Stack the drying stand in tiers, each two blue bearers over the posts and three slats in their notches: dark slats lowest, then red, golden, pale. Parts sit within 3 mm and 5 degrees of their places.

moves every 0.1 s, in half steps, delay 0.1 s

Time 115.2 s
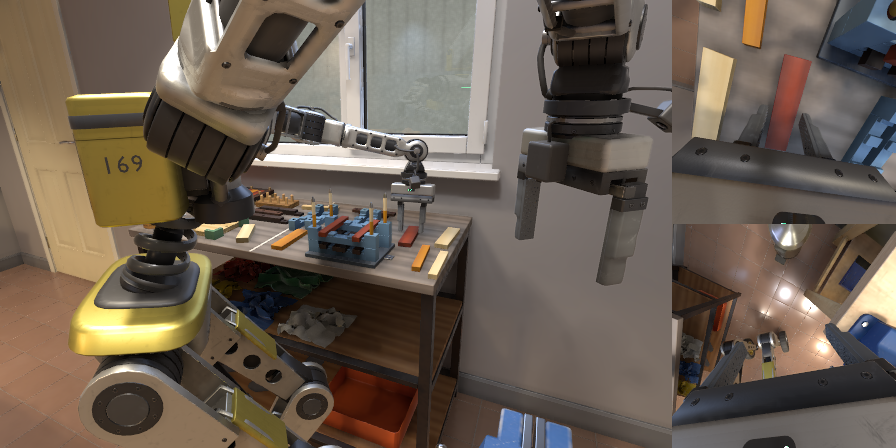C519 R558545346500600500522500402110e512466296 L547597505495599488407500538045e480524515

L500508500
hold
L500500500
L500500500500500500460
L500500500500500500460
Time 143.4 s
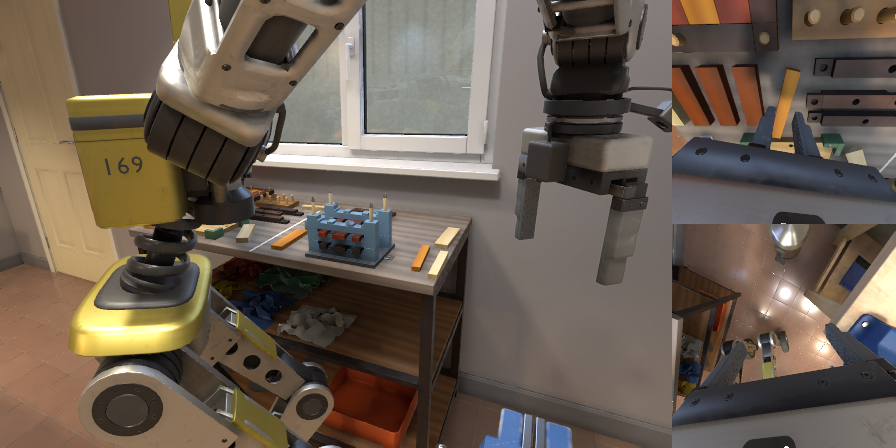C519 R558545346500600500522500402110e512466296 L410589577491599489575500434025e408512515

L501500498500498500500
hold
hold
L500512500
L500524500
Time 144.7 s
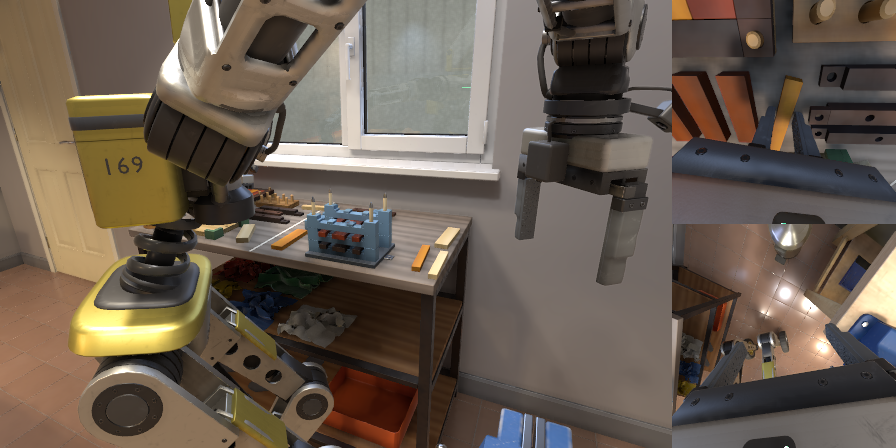C519 R558545346500600500522500402110e512466296 L411598577491599489576500435025e412516517

hold
hold
hold
L500494500
L500484500
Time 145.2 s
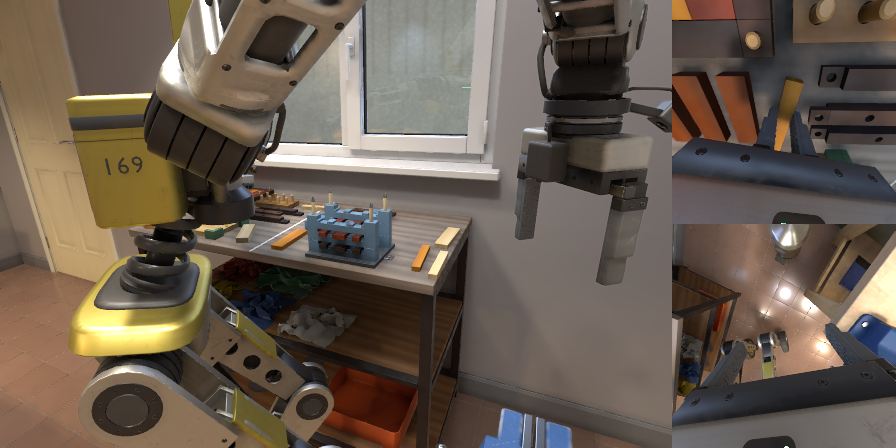C519 R558545346500600500522500402110e512466296 L411598577491599489576500435018e412516517

L501466496
L507446492500498500500e469476486
L518434481
L533436466500498500500
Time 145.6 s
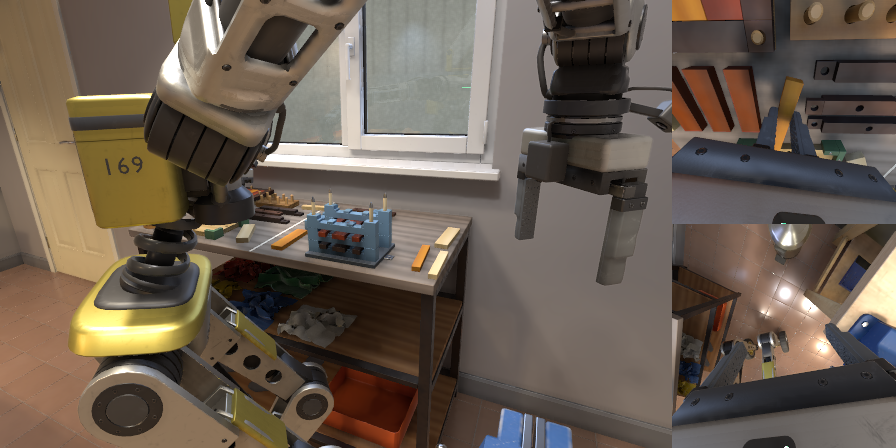C519 R558545346500600500522500402110e512466296 L411593577491599489576500435018e408512515

L550446449500496500500
L564458435498494499500
L572466427498494499500e469482475
L575470424498494499500e476490480
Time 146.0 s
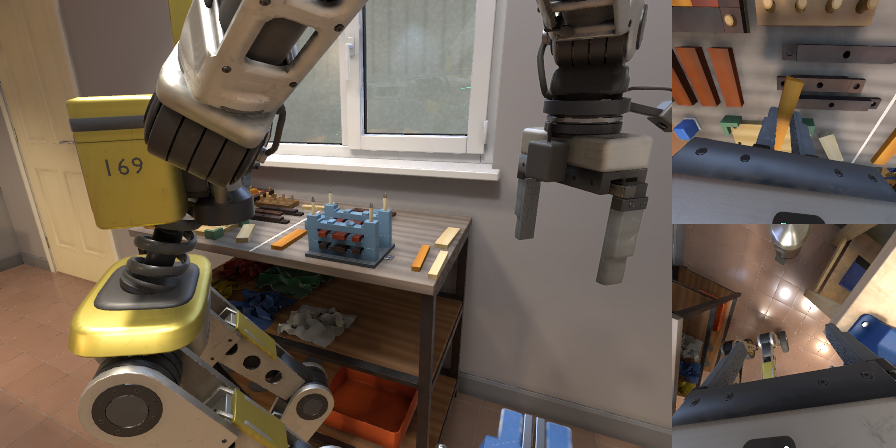C519 R558545346500600500522500402110e512466296 L421579567491599490578500437018e399505509

L578472423498494499500e484490485
L578474423498494499500e489492489
L576472420498494499500e497498497
L576470422498494499500e500496500
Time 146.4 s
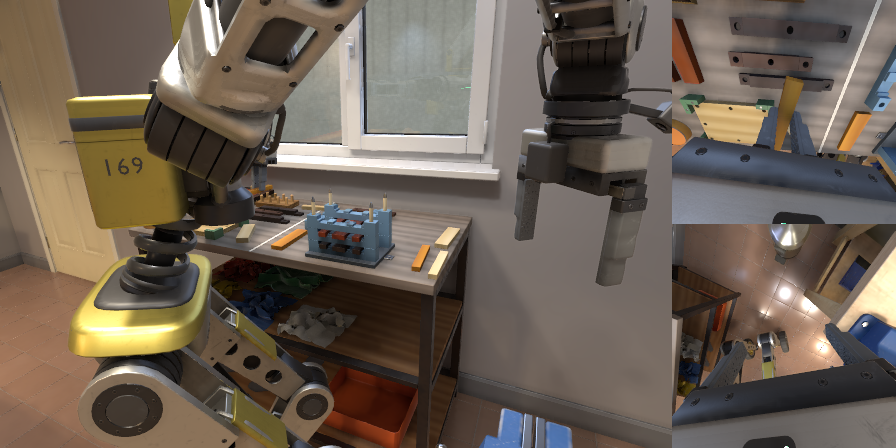C519 R558545346500600500522500402110e512467296 L438573550491599490580501441018e394502505

L578472423498494499500e508498507
L578472423498494499500e518502516
L578472423498492499500
L578472423498492499500
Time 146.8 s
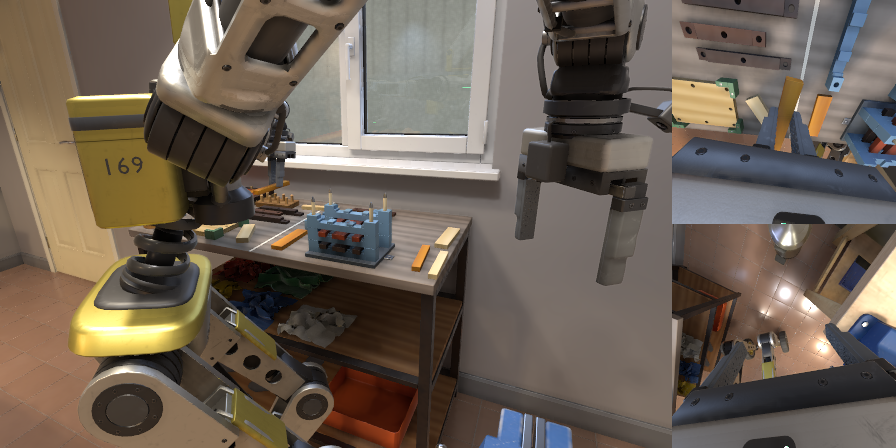C519 R558545346500600500522500402110e512466296 L452567536492599489583501444018e396502506

L576472422498494499500
L575470424500494500500
L575470424500494500500e558512538
L576470422498494499500e568516540
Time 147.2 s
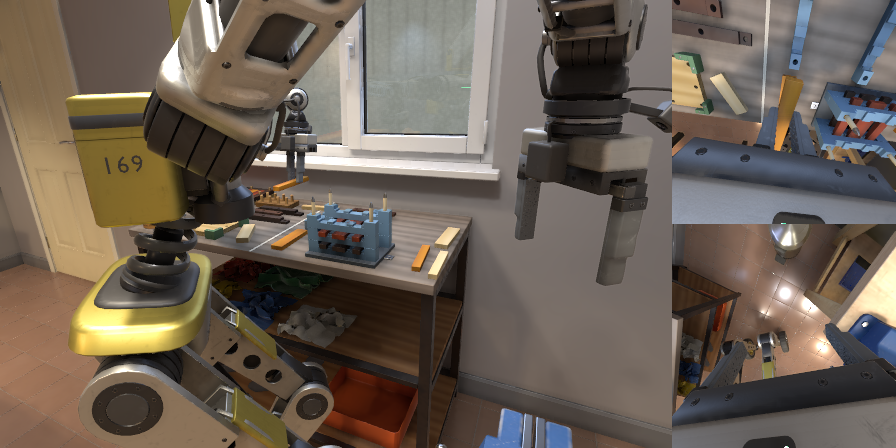C519 R558545346500600500522500402110e512466296 L471560517493599489586500448018e403502512

L576472422498494499500e579512540
L574474426500494500500e586510538
L568484432498494499500
L557500443498494499500
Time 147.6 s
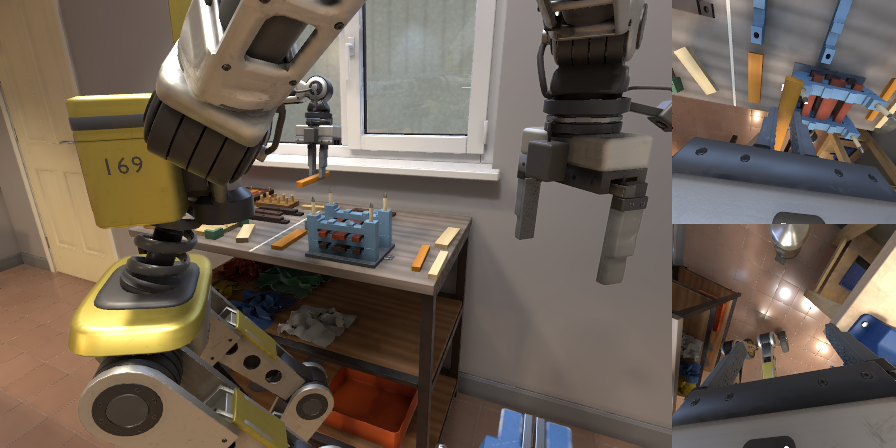C519 R558545346500600500522500402110e512466296 L487554501493599488588501452018e420505521

L542524459
L525550475500498500500
L511562487
L504562495
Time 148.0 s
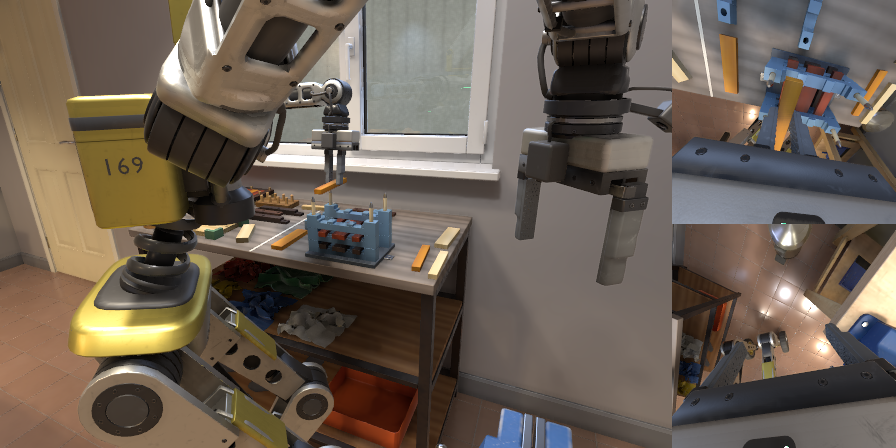C519 R558545346500600500522500402110e512466296 L496559492493599488589500454018e433506524

L500552500
L499536502
L499520502
L500508500
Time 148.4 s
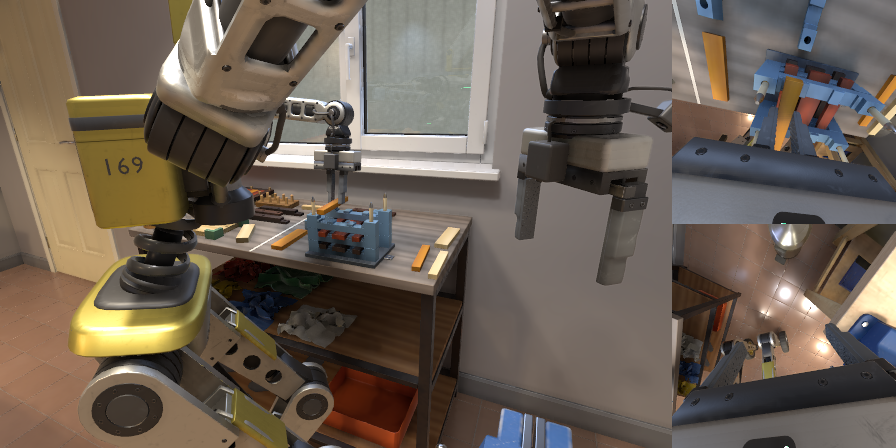C519 R558545346500600500522500402110e512466296 L497570491493599487589500455018e434507525

L500502500
L500500500
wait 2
L499504502
L499510502
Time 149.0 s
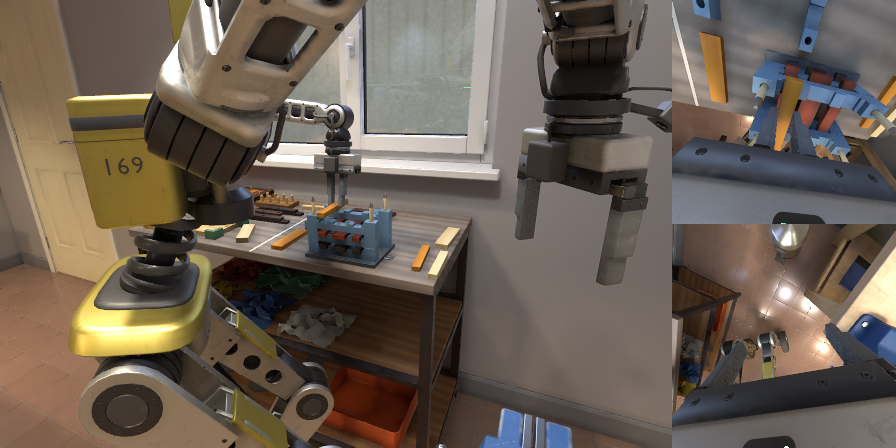C519 R558545346500600500522500402110e512466296 L497571491494599487589500455018e434507525

L499516502
L499518502
L499516502
L500510500
